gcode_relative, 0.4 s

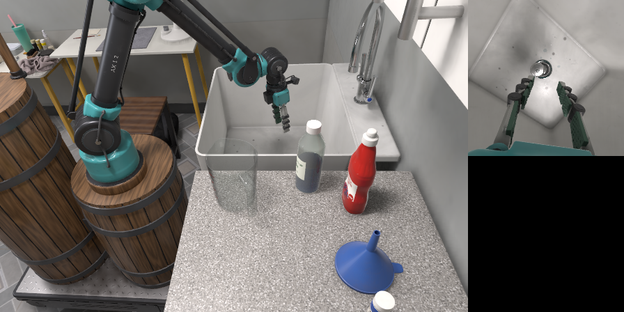R 774 190 224, 13 6 -99, 44 -90 1, 50. Camera 724 -779 961, -11 73 -68, 99 8 -7

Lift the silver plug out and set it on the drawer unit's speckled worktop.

G91 G1 X-16.7 Y22.8 Z-90.4 A-2.8 B6.0 C-0.7 S50.2
